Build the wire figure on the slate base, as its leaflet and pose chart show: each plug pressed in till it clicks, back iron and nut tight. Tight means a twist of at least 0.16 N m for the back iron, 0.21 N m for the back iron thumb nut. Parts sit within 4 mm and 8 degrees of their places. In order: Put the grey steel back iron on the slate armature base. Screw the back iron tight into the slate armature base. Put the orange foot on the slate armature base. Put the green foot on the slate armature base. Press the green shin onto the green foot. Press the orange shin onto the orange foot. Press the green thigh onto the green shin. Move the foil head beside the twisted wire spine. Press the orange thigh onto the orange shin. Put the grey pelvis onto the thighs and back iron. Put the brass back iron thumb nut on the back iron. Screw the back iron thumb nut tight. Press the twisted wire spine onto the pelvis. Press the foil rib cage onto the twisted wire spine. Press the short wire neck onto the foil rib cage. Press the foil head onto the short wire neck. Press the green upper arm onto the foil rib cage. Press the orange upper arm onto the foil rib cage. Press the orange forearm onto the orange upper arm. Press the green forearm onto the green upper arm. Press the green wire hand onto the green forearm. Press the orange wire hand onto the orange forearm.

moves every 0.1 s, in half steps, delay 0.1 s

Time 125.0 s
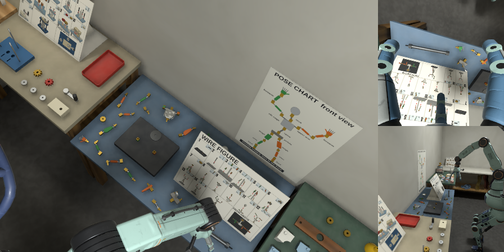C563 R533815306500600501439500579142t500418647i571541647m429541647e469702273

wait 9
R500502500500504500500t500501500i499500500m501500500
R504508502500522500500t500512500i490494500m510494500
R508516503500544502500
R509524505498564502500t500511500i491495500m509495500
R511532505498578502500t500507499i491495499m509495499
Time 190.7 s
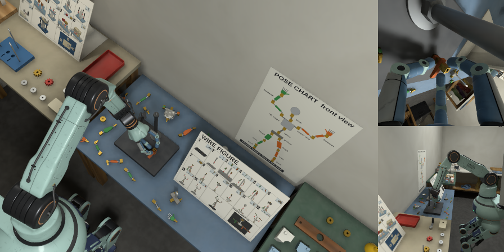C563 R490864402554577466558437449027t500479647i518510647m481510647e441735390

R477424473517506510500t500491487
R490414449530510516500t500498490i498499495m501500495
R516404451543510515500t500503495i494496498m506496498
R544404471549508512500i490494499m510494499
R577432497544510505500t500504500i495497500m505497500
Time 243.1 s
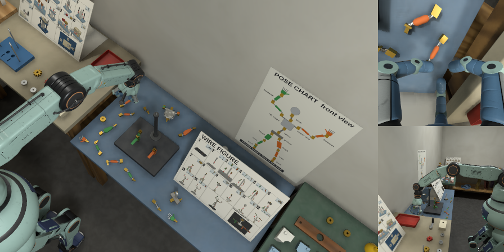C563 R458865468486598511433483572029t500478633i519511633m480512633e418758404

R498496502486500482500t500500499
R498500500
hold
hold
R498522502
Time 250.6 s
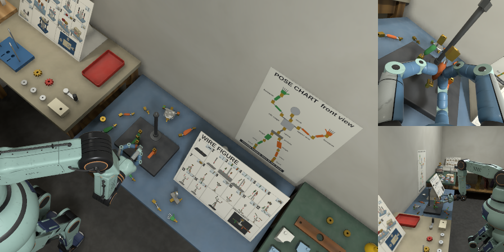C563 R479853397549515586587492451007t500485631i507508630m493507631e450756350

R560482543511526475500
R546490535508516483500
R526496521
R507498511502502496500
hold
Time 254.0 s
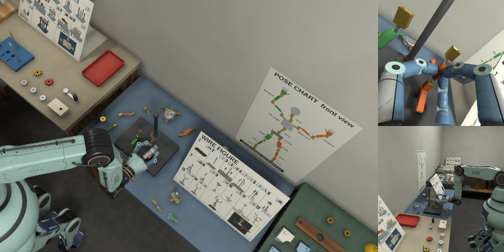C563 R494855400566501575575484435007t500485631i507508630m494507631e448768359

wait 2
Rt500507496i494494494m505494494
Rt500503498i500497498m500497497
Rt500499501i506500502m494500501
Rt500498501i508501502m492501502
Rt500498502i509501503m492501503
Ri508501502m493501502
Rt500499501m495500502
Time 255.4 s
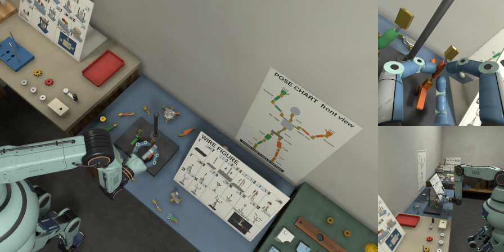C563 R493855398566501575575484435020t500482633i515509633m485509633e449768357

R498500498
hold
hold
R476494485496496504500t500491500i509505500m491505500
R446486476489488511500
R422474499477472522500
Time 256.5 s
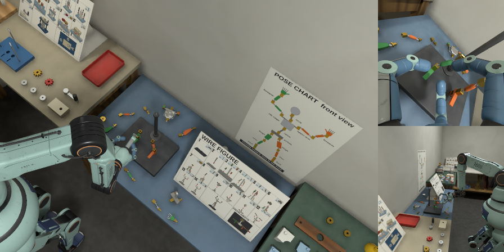C563 R466850407524540588597489478039t500473632i524514633m476514633e445739357

R450514551451420484500
R455512543457420475500
R458510535463420470500
R462510530468420466500
R467514526472420465500
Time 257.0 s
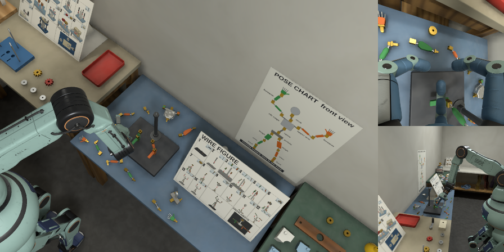C563 R450855419477575562583481553039t500473632i524514633m476514633e435727372

R471514527474420463500
R473516529476420461500
R475516527478420459500
R477516526480420460500
R479516524482420462500
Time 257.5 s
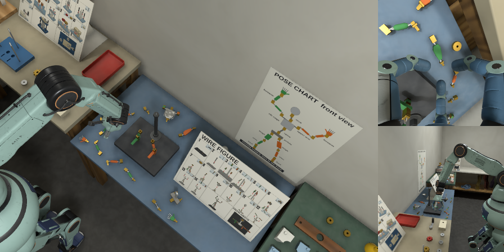C563 R442859426476594523517481597039t500473632i524514633m476514633e423724387

R481516522486426468500
R484516518489436475500
R486512515492448479500
R489508511494460485500
R493504505497478492500
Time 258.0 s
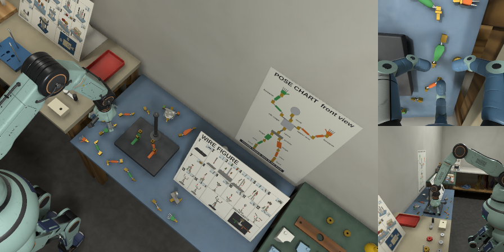C563 R438864431496600502452497588039t500473632i524514633m476514633e413725398

hold
hold
R500522498500500500500
R500542498
R500552498
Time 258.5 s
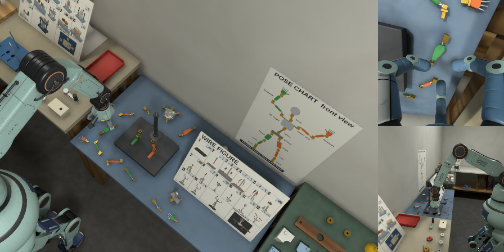C563 R437867431500600500443500582039t500473632i524514633m476514633e412729400

R500552498
R500548498
R500542498
R500532498
R500522500
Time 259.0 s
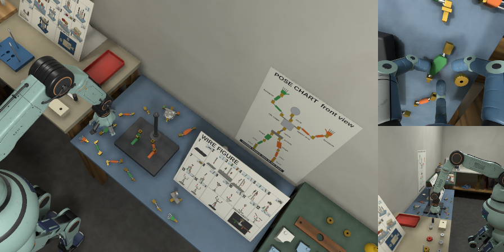C563 R437879431500600500444500583039t500473632i524514633m476514633e414738403

R500512500
hold
hold
Rt500506501i495497500m506497500
Rt500502500i498499499m502499499
Rt500505498i493496496m507496496
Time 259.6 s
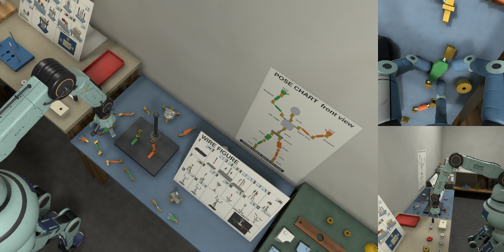C563 R438882431500600500444500583034t500475633i522513633m478513633e415740403

Rt500509495i488493492m512493492
Rt500512493i485491490m515491490
Rt500497502i503501503m501499503
Rt500501499i500496500m498499502
Rt500506497i495492496m502496499
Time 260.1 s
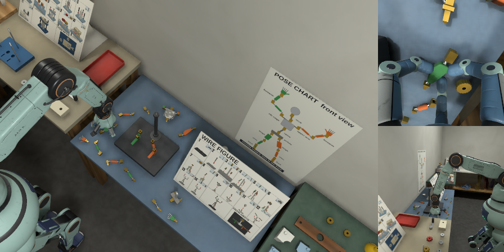C563 R438882431500600500444500583023t500478632i516512631m487509629e415740403

Rt500511494i488491491m510494492
hold
Rt500513494i487490491m512493492
Ri489489491m509492494
Rm507492495
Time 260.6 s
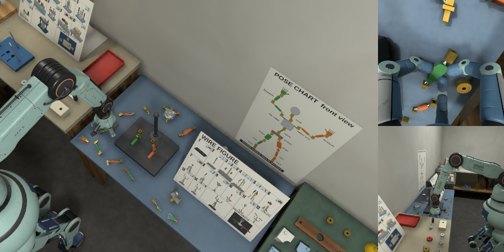C563 R438882431500600500444500583020t500478631i514512630m490509628e415740403

Rt500513493i490488491
R500502500498500500500
Rm506491495
hold
Ri490487490m505491495
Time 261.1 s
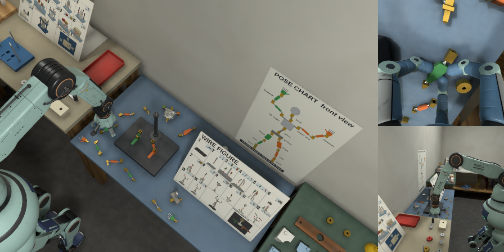C563 R438882431500600500444500583019t500478632i513511631m490509629e415740403

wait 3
R500500500
R500496500t500513492i491486490m504491496
R500488500
R500480500
R500472500
R500468500
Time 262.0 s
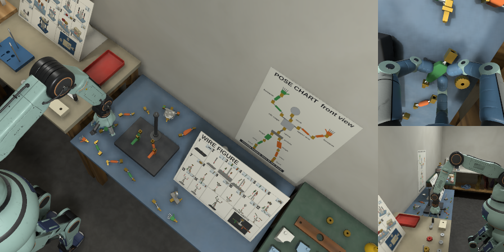C563 R437878431500600500444500583019t500478632i513511631m490509629e414737402

R502478500m503491496
hold
R500500500
hold
R500496500500502500500i492486490m502491497
R507478495502516504500
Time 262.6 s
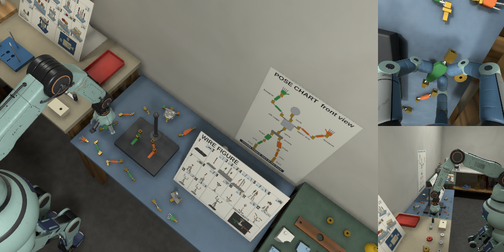C563 R438875431500600500444500583019t500478632i513511631m490509629e413734402

R513458489503534512500
R520452486508554521500
R522456486511568527500
R524458487512576534500
R526458487516578538500i493485490m501491497
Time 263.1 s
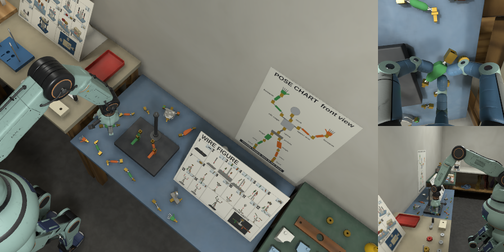C563 R441864428485598509486489598019t500478632i513511631m490508630e420727392

R526458487520576540500
R526460485523576543500
R526462485527574543500
R526462485529574544500
R528462487533572544500
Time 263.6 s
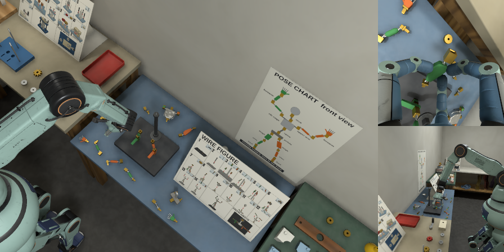C563 R447854425469585542553479582019t500478632i513510631m490508630e429725379

R528462487535572542500
R530464487538572541500i494485491m500491498
R532462486542572537500
R534460484545574533500
R538458484545574527500
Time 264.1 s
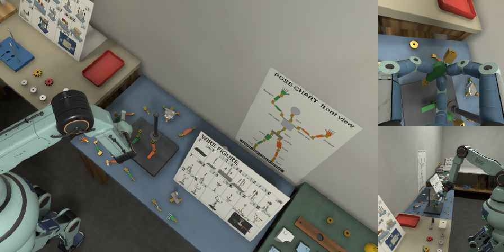C563 R456842423485553583597490524019t500478632i513510631m490508630e437727366

R544456483546576517500
R546456483543576507500
R549460479539570494500
R547468479530562485500
R542484481520546484500
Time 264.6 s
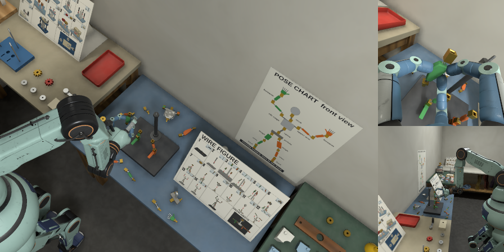C563 R471828417546514587588506452019t500478632i513510631m490508631e439733369

R536500484512530487500
R523504491505516493500t500514491m501491496
R506504499502506496500
hold
R498500502
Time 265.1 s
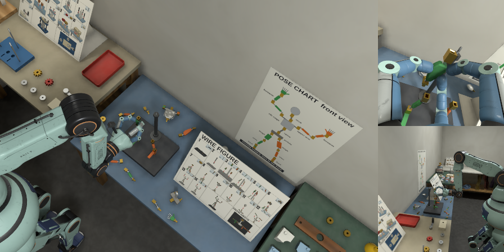C563 R478827414563504577577503437019t500478632i513510631m490507631e439738372

hold
hold
R507506493498504504500
R512510485493508505500
R514512483493508505500
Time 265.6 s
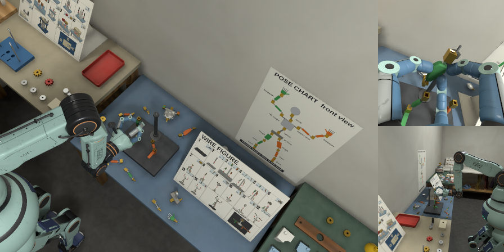C563 R479828413565506576576504435019t500477632i513510631m490507631e439738372

R512512485496506504500
R507510491498504502500
R502506496498502502500
hold
hold
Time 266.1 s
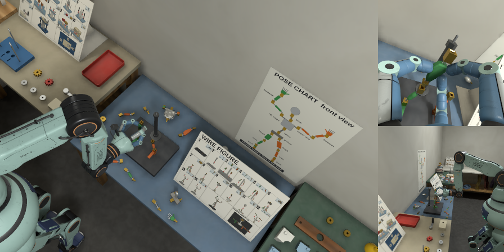C563 R481831410567510573573503432019t500477632i513510631m490507631e439738371

R502504500500500498500
R502508500
R500512500500500498500
R500512500
R500514500i495486492m501490496
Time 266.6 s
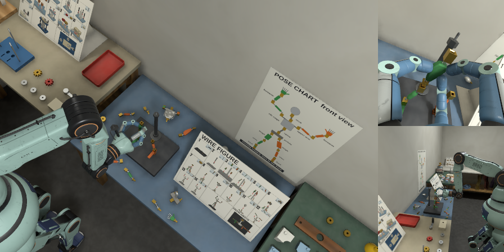C563 R481832410568509573573503432019t500477632i513510631m490507631e440740371

R500514500
R500514500
R500510500
R500508500
R500506500
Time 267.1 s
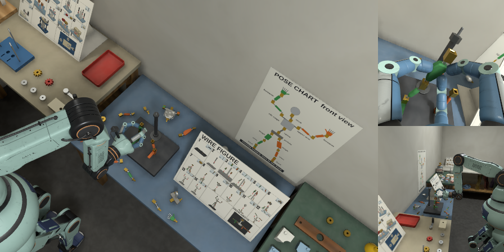C563 R481835410568508573573503432019t500477632i514510631m490507631e441743371

hold
hold
R500502500
R500498500
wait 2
Rt500508496i496495497m501496498
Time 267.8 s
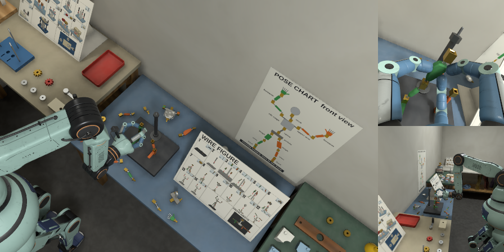C563 R481835410568509573573502432019t500477632i513510631m490507631e441743371

Rt500501500i499500500m501500500
R500500500t500498500i502501500m498501500
Rt500497500
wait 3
Rt500503500i502500501m495502501
R494500495t500504500i503500501m494502501
R487498486
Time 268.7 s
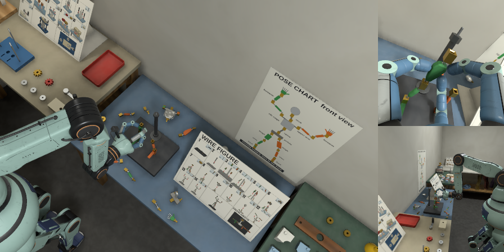C563 R481835410568509573573502432024t500474632i515511631m487509631e441743371

R486498484t500503500m497501501
R493498491
hold
R500500500
Ri501500501
R489496493502496502500t500489501i510505502m490506502
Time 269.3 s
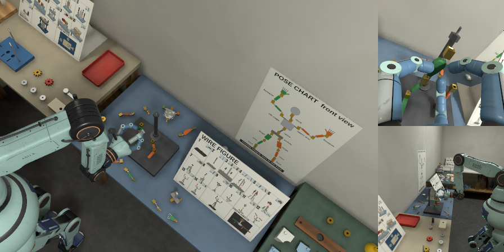C563 R479835408568509573573502432026t500479633i518511632m482510632e441743370

R468486482505490507500
R457468491510474517500t500490501i509505501m491505501
R452446519513452530500
R451430545508434533500
R449424557495422528500
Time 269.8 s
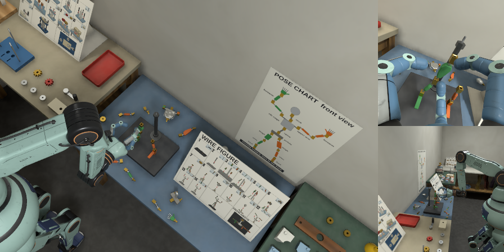C563 R470828408551511585584516448049t500468634i528516634m472516634e442735363

R449424557478418516500
R452426553464418500500
R456430549455424487500
R461434546450432476500
R465440542451440468500
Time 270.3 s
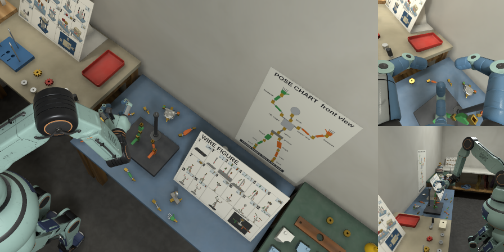C563 R455809423484536592597522508050t500467634i529517634m472516634e428708360

R470446537458450465500
R474456531465462468500
R481464526473472471500
R488474517482482480500
R493488507
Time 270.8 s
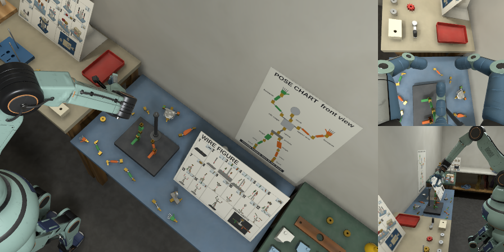C563 R447797431468572561590504543050t500467634i529517634m472516634e409693365

R500498502498498498500
hold
hold
B500499500
B501496500
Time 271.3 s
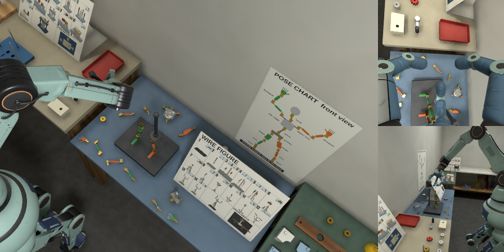C563 R446795432469576557589502546050t500467634i529517634m472516634e407692366

R500500500 B502491500
B503486500
B504481500
B505477500
B505474500
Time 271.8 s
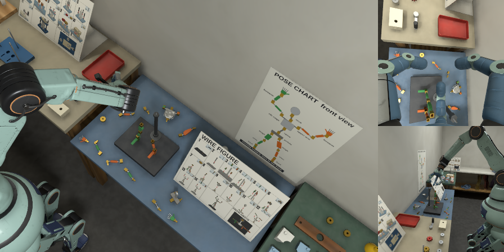C563 R454795429469576557589502546050t500467634i529517634m472516634e415692362

B506471500
B506468500
B507465500
B507464500
B507463500
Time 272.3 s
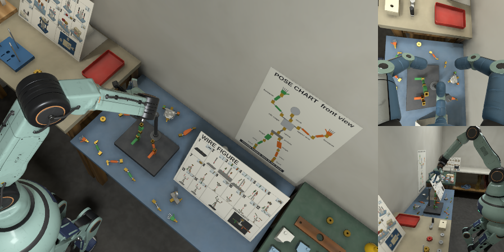C563 R469795423469576557589502546050t500467634i529517634m472516634e428692357

B508463499
B508464499
B507464500
B507465500
B507467500
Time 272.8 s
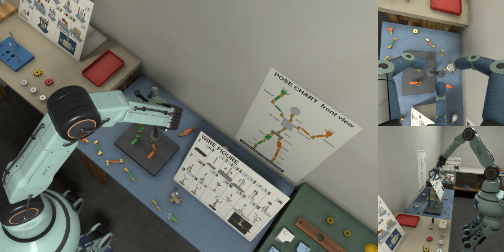C563 R489795414469576557589502546050t500467634i529517634m472516634e450692347

B506470500
B505473500
B504477500
B504481500
B503485500
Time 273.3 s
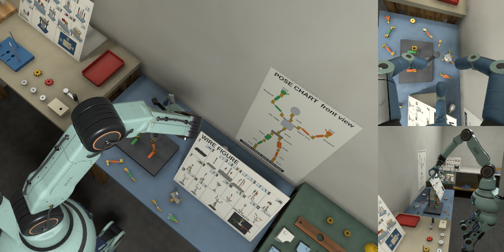C563 R501795409469576557589502546050t500467634i529517634m472516634e461692342

B502490500
B501495500
hold
hold
hold
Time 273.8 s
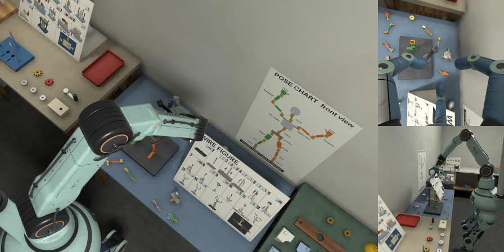C563 R505795407469576557589502546050t500467634i529517634m472516634e466692341

hold
hold
R500498500
Re496504498
Re491512495
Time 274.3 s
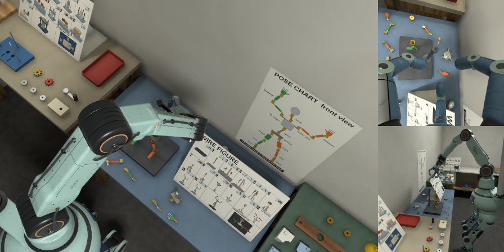C563 R505795407469576557589502546050t500467634i529517634m472516634e466692341

Re487518492
R500496500e483522492
Re481524490
Re481530490
Re481530490
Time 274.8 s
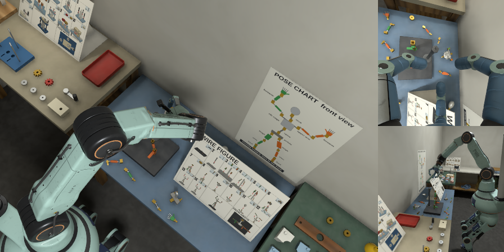C563 R505795407469576557589502546050t500467634i529517634m472516634e462697339

Re483532490
R502500500e483532490
Re485532490
Re487528492
Re489524493
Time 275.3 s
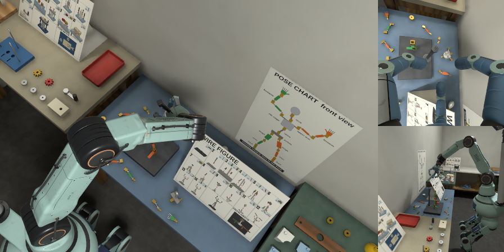C563 R505795407469576557589502546050t500467634i529517634m472516634e457706336

R500502500e491522495
Re493518495
Re494514497
R500502500
hold
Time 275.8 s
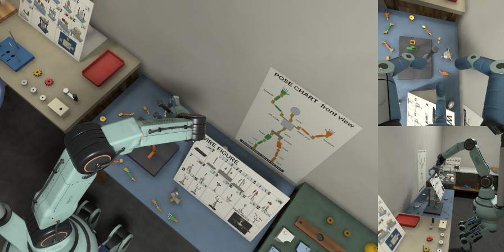C563 R505795407469576557589502546050t500467634i529517634m472516634e455710335

hold
hold
hold
R517526510483490486500
R536552520465478472500
R551574530452470462500
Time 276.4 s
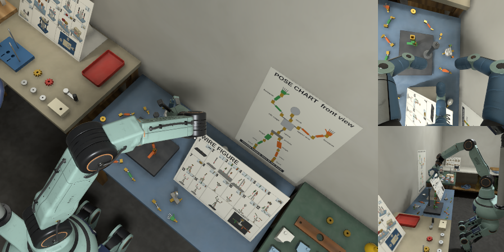C563 R507799408471582549586500551050t500467634i529517634m472516634e456712336

R563588533447468456500
R571594534447474452500
R575598533448482448500
R582600523454492448500
R587598512461502451500
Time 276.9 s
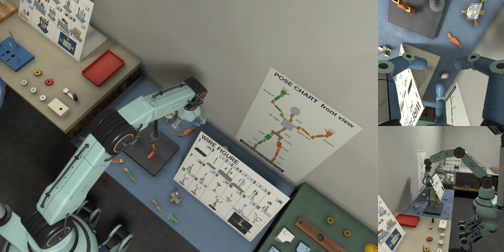C563 R529827415507600496572498570050t500467634i529517634m472516634e466735360

R593594499469508454500
R595592493475512455500
R596588489483514456500
R596584485487512456500
R590576484493510459500
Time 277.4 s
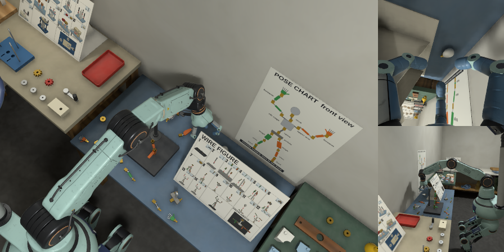C563 R552848413538589474576486564050t500467634i529517634m472516634e473756370

R580566487498508464500
R566554489501506470500
R549540492501502476500
R529522493502500486500
R510508497
